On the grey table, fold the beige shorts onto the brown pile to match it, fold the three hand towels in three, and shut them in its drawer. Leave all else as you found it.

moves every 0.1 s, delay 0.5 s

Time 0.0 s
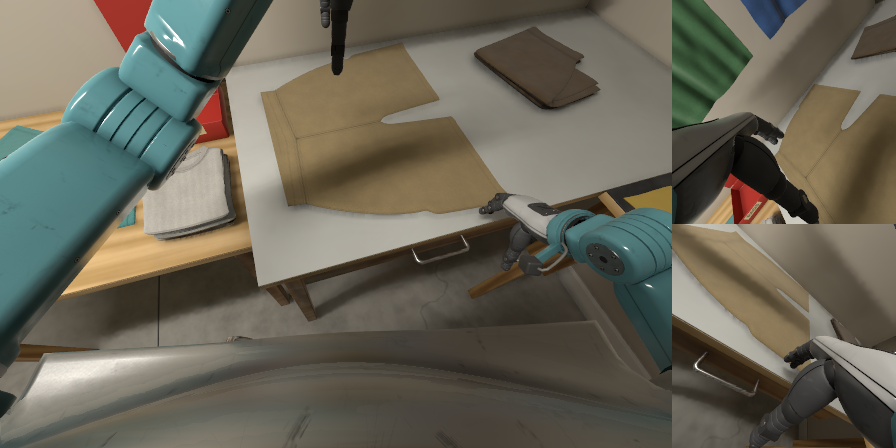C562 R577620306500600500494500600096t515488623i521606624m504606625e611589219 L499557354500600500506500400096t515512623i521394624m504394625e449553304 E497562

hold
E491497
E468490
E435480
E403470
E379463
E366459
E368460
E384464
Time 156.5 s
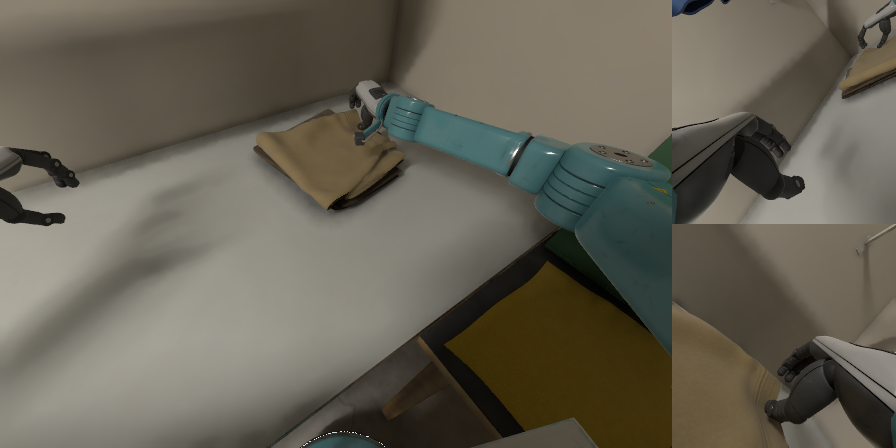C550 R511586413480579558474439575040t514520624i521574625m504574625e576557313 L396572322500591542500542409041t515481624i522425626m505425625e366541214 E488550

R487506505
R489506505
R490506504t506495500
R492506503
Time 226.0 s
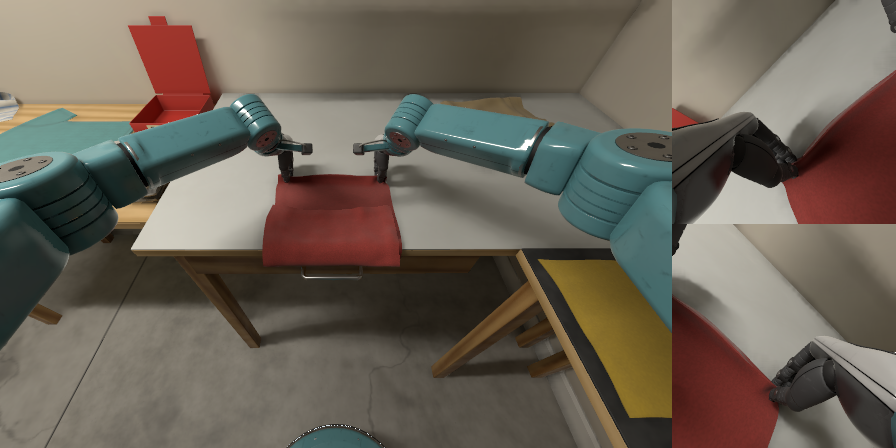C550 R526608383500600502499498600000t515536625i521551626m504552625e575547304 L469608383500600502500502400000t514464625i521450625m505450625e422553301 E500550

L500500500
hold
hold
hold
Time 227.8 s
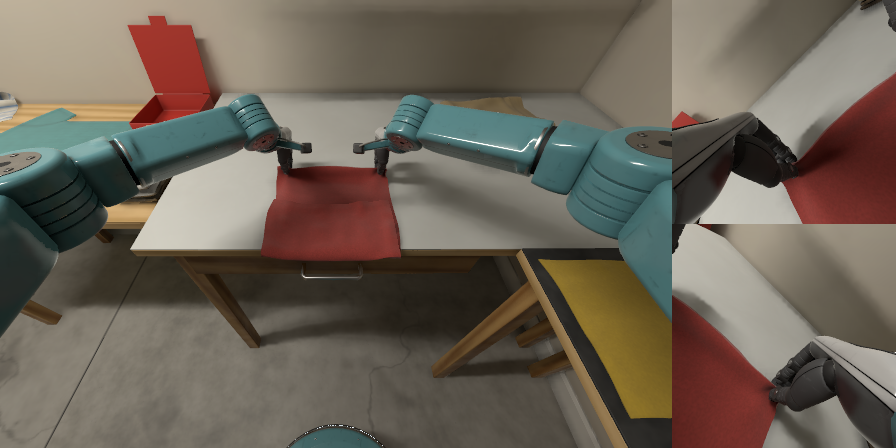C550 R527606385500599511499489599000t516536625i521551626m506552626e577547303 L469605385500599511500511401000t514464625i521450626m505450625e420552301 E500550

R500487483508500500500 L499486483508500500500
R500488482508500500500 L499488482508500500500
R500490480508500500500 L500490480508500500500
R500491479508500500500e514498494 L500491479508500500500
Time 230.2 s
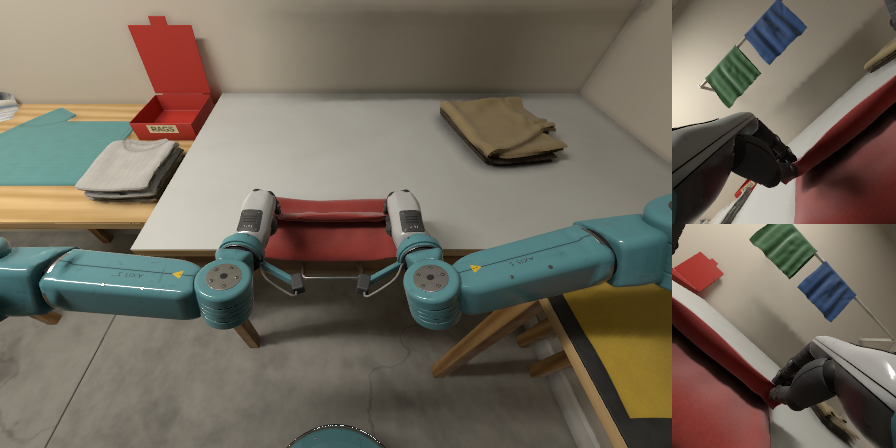C550 R526602339499574568500432574000t516537625i521552626m506552626e596560293 L468602339500573568500568427000t514464625i521450626m505450625e397568284 E500550

hold
hold
hold
hold
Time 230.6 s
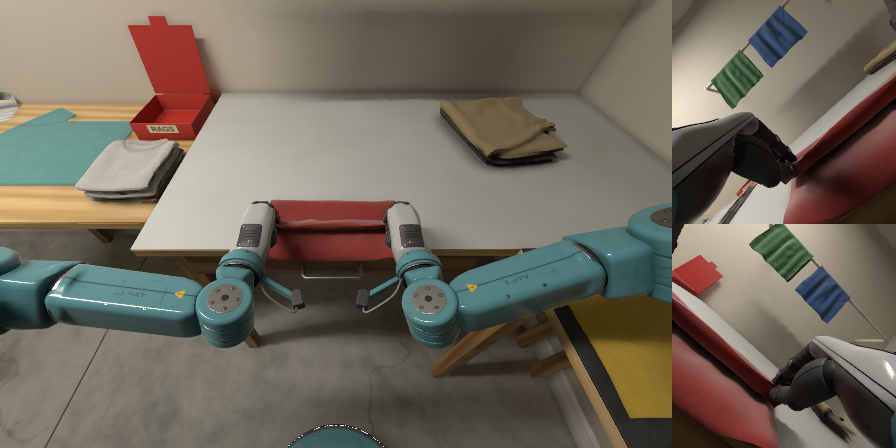C550 R526604337499572569500431572000t516537625i522552626m506552626e596563292 L469604337500572569500569428000t514464625i521450626m505450625e397571283 E500550

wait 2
R500500501498500500500t503532485i497479490m499490494 L500500501498500500500t505468485i497522489m500508495
R500500501496500500500t501512494i499496497m498503498 L500500501495500500500t502487495i500501499m500495499
R500499502495500500500t500490500i499515501m499516500e501492502 L500499502494500500500t501510499i500482501m500480501
R500499502494500499500t500481500i499518499m500521500 L500498502494500501500t501518500i499481500m500477501
R500498502491500500500t500478501i499524499m500519500 L500498502492500501500t501522500i499476498m500480499
R500498501489500500500t500486500i500515499 L500498501489500500500t500514500i499486498m500490499
R500498501488500500500t500495500i500507500m500504500 L500497501488500500500t500505500i500493500m500497500e499487505
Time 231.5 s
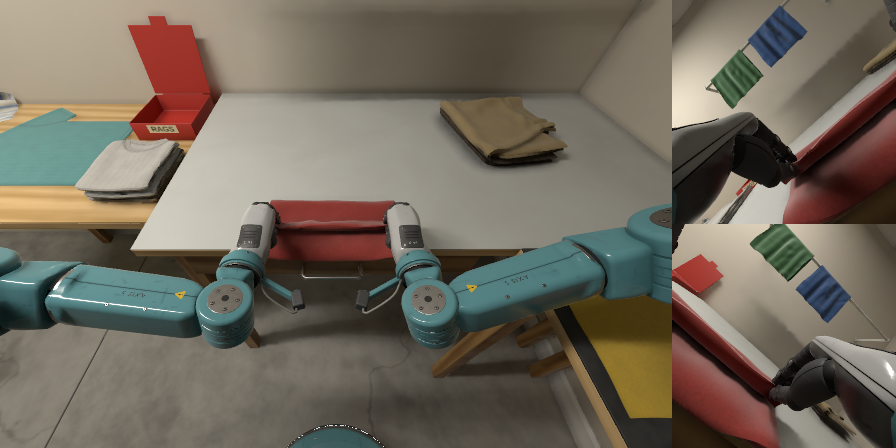C550 R526604338499574568500432574000t516537625i522552626m505553626e596562292 L469604337500573568500568427000t514464625i522450626m504449625e397570283 E500550

R500498501488500500500 L500498501488500500500
R500498502488500500500t500501500 L500498502488500500500
R500499502488500500500 L500499502487499500500t500499500i500501500
R500499502488500500500e502487502 L500500502487500500500
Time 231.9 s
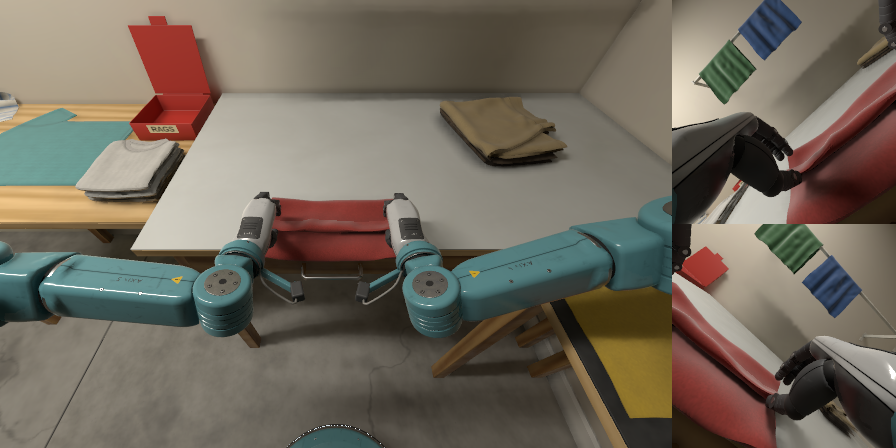C550 R526604338500582557500443582041t515518624i521575625m504575625e597558293 L469603338500582557500557418042t515482624i521425625m504424625e396567284 E500550

R500500502487500500500 L500500502488500500500
R500500502488500500500 L500500502488500500500
R500500502488500500500 L500500502488500500500
R500501503487500500500 L500501503487500500500
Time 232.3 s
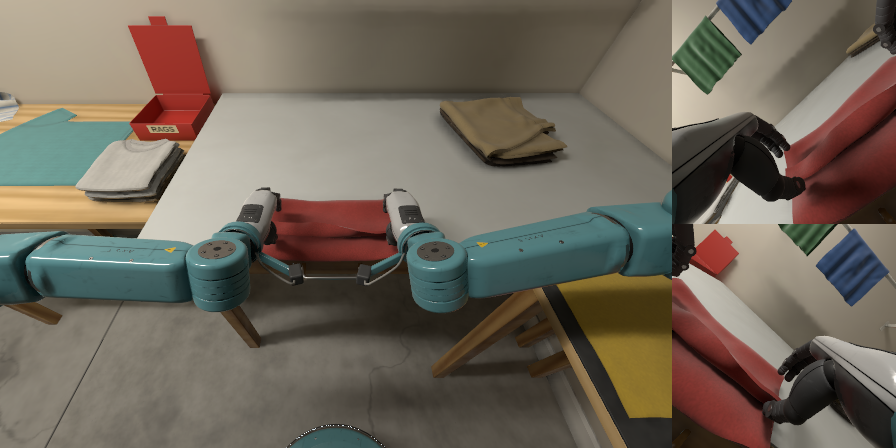C550 R526603338500590544500456590043t515518624i521576625m504576625e598554293 L469603338500590544500544410043t515482624i521424626m504424626e396563286 E500550

R500501503486500500500 L500502503486500500500e503490506
R500501503486500500500 L500501503486500500500
R500501502487500500500 L500501502487500500500
R500501501492500501500
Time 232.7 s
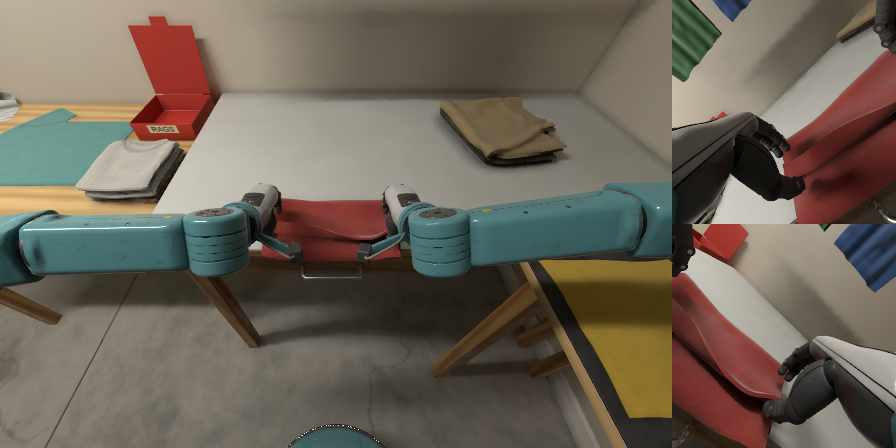C550 R526604338500596527500473596042t515518624i521576625m504576625e599550294 L469603338500596526500526404042t516482624i521425626m504424626e397559288 E500550

L500500500498500500500
R500500500500500500500
L500500500
L500501500499500500500
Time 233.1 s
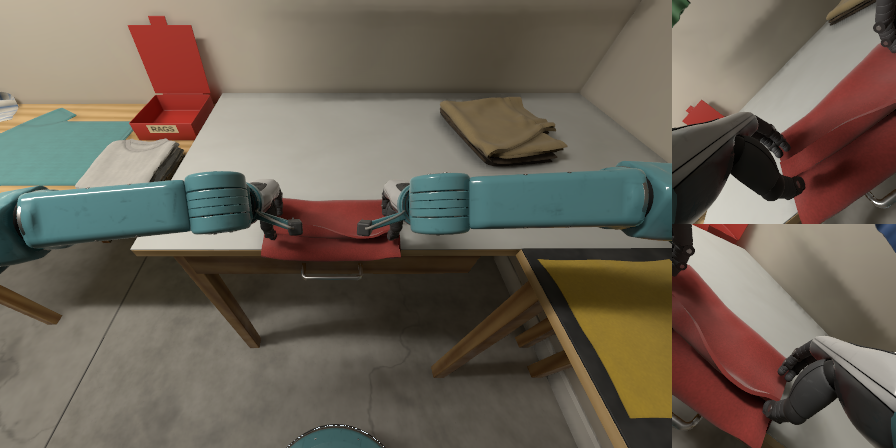C550 R526604338500600506500494600042t515518624i521576625m504576625e598547295 L469604338500600506500506400042t516482624i521425626m504424626e398555290 E500550

R499501500496500500500e497495502 L503501500496500500500
R497501500492500500500 L505501500493500500500
R497501500491500500500 L504501500491500500500
R499501498491500500500 L501501498491500500500
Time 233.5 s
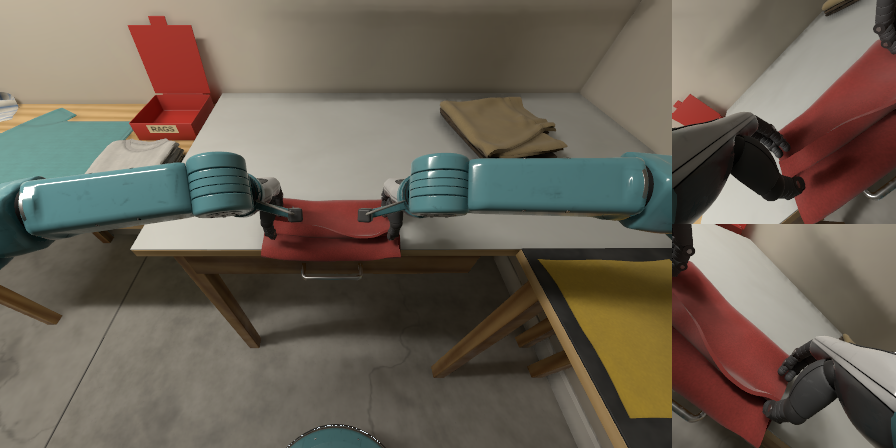C550 R526604338500600502500498600042t515518624i521576625m504576625e598547295 L469604338500600502500502400042t516482624i521425626m504424626e398555290 E500550

R500500494 L500500494494500500500
R500499491 L500499491
R500500489 L500499489
R500500489 L500500489
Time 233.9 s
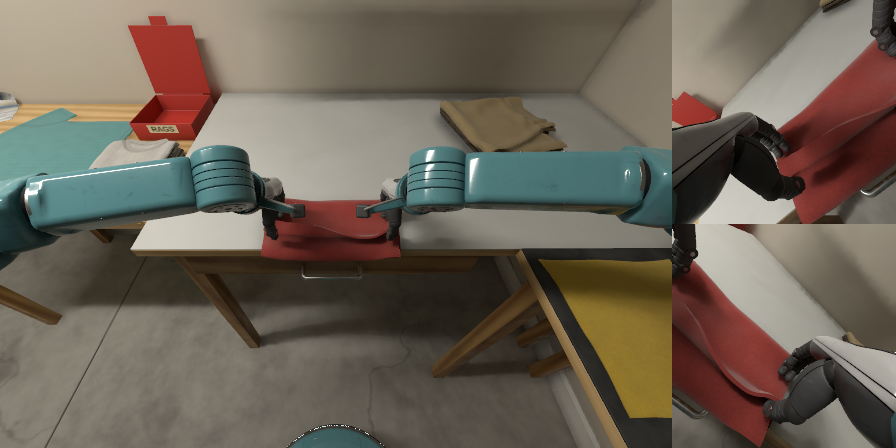C550 R526605338500600494500506600042t515518624i521576625m504576625e596546296 L470605338500600495500495400042t516482624i521425626m504424626e401555292 E500550

R500500488 L500500489
R500500489 L500500489
R500500489 L500500489
R500500489 L500500489e497497499
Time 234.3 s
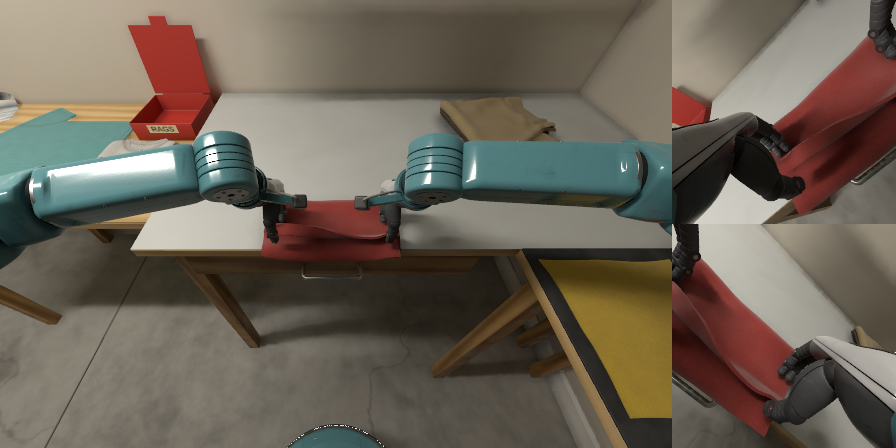C550 R525605335500599488500512599042t515518624i521576625m504576625e596546296 L470605335500599488501488401042t516482624i521425626m504424626e400555292 E500550

R500499489 L500500488
R500499489 L500499489
R500500489 L500500489
R500498489e503497499 L500498489500500500500
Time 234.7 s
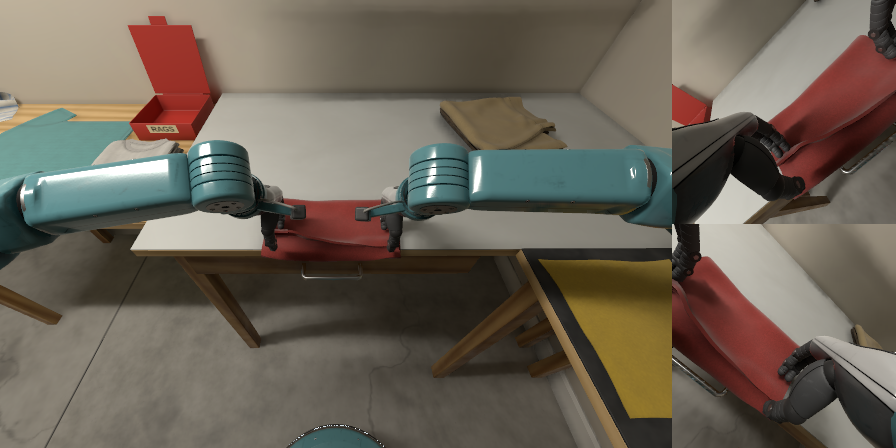C550 R525605330500599488500512599042t515518624i521576625m504576625e597546295 L470604330500599488501488401042t516482624i521425626m504424626e399555291 E500550

R500491490501500500500e502492500 L500491491502500500500
R500482493503500500500 L500482493504500500500
R500479494504500500500 L500478493504500500500
R500479494504500500500 L500479494504500500500
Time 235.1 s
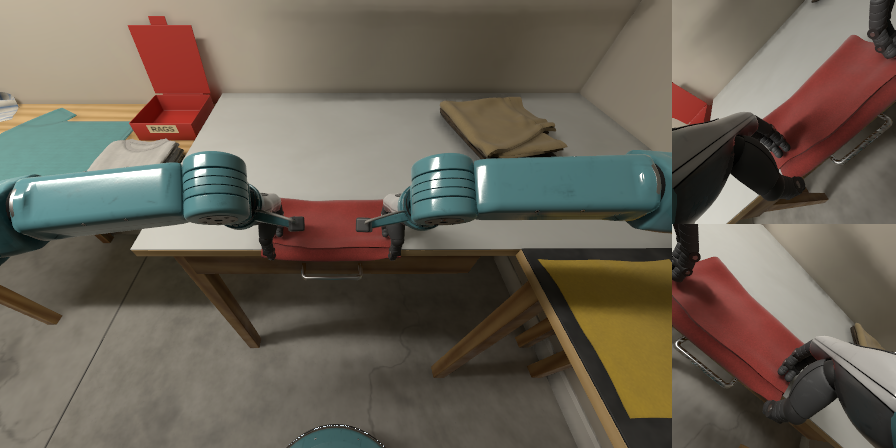C550 R525605325500599488500512599042t515518624i521576625m504576625e598546295 L470604325500599488501488401042t516482624i521425626m504424626e398555290 E500550

R500487496503500500500 L500487496
hold
L501500500500500500500
hold
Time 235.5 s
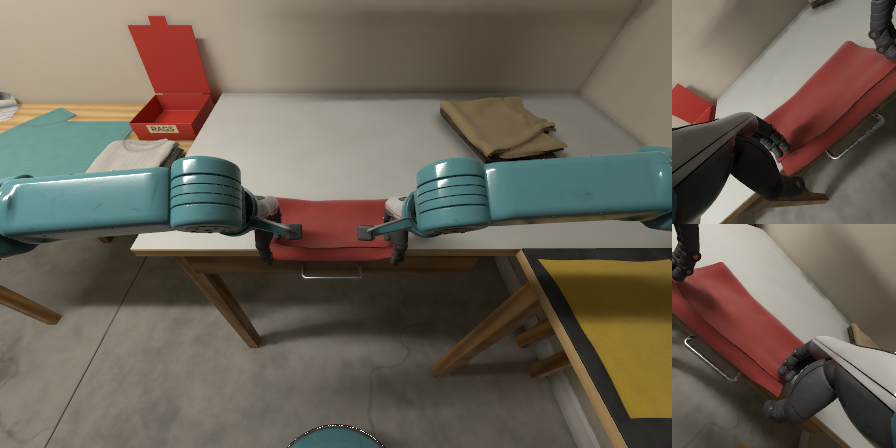C550 R525598321500600492500508600042t515518624i521576625m504576625e599542295 L470598321500600492501492400042t516482624i521425626m504424626e397552290 E500550

R500499500t500499500i500501500m500501500 L500500501t500501500i500499500m500499500
R500496502503500499500 L500497503503500500500
R500493505506500499500 L500493505506500500500
R500489507508499499500 L501489507509500501500
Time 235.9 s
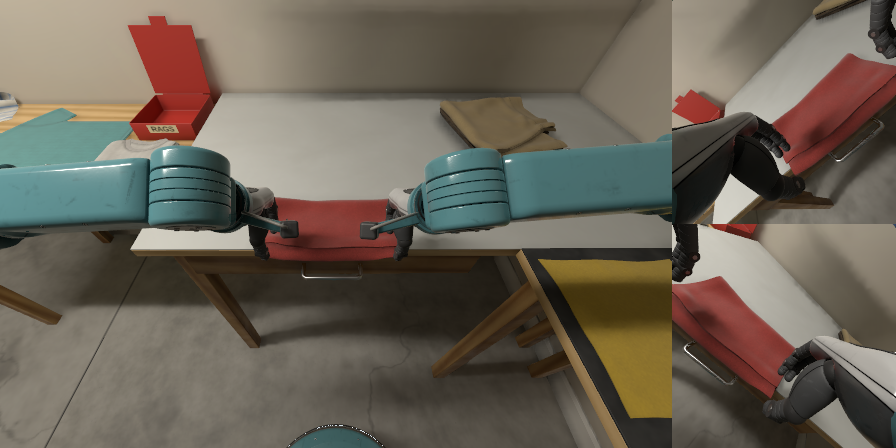C550 R525595320500600495500505600042t515518624i521576625m504576625e599541294 L470594320500600495501495400042t516482624i521425626m504424626e397551290 E500550

R500486510511499499500 L501486509511500501500
R500483512514500499500 L501483511513501501500
R499481512515500499500 L500481513515501501500e501491501
R499480513516499499500 L500481514516500501500
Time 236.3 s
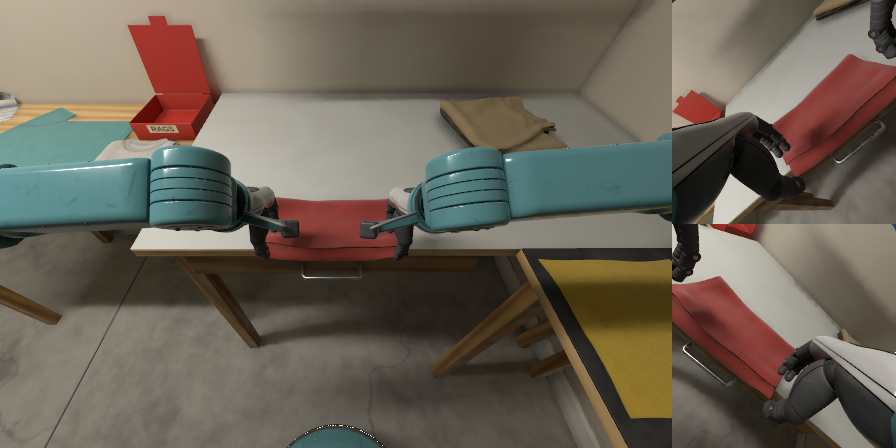C550 R526594321500600498500502600043t515518624i521576625m504576625e599540295 L470594321500600498501498400044t515482624i521424626m504424626e397551291 E500550

R500481513517499499500e497492501 L501480514517500501500
R500482513517500499500 L501481513517501502500
R500481513516500499500 L501481513516501502500
R500481513516499499500 L501482512516500501500
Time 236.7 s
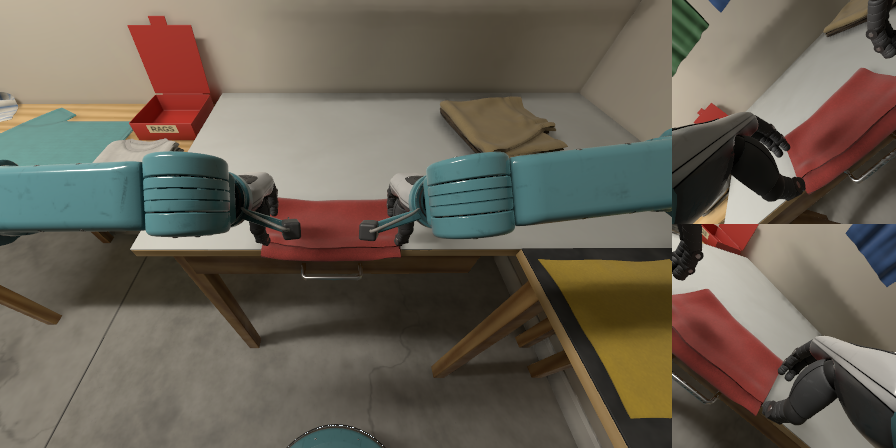C550 R526587326502599515499485599044t515518624i521576625m504577626e598538295 L471587326499599515500515401044t515483624i521424626m504423626e398548291 E500550

R500482513517499498500 L501482512517500501500
R500483512517500498500 L501483512517501501500e501496500
R500483512517499499500 L501483512517501501500e501495500
R501483512517499499500 L501483512517501502500
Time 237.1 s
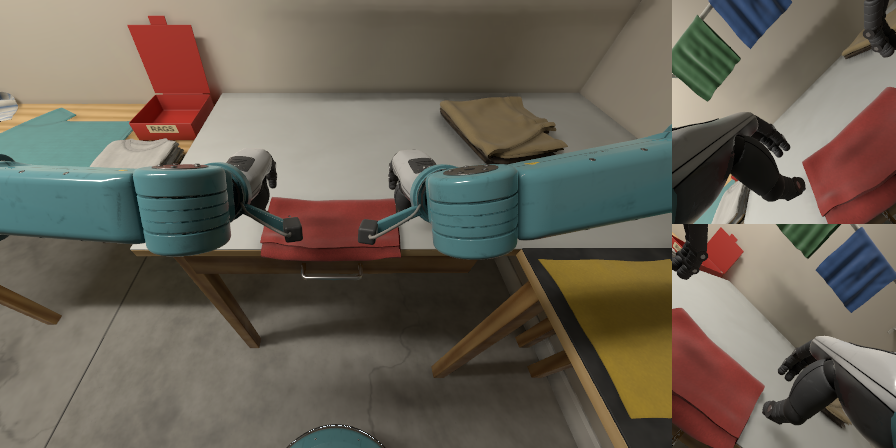C550 R525578333503592539498461592044t515518624i521576625m504577626e598535295 L471578333497592539498539408044t515483624i521424626m504423626e398546292 E500550

R501484512516498498500 L502484511516502502500
R500484512516498498500e500497500 L501485511516502502500
R500484511517499499500e499497501 L500484512517501501500
R500485511517499499500e499500501 L500484512517502501500
